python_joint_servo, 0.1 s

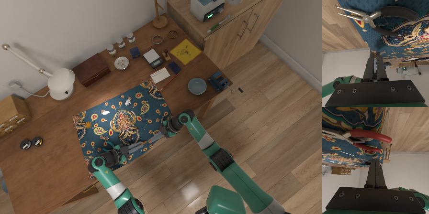R joints -8 62 43 -130 90 109, 527 61 778, 5 79 -62, -100 7 0, 0. L joints 13 69 34 -131 104 94, 533 136 788, 6 -74 -67, 100 8 0, 6. Torso joints 95. Base. Camera 359 4 1697, 32 -7 -95, -47 -88 -10
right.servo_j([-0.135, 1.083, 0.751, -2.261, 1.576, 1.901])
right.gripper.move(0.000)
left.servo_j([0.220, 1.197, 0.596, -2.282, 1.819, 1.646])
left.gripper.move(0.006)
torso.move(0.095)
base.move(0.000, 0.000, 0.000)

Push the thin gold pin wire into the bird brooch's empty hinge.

right.servo_j([-0.134, 1.081, 0.753, -2.257, 1.575, 1.900])
left.servo_j([0.218, 1.196, 0.596, -2.284, 1.818, 1.646])
left.gripper.move(0.003)
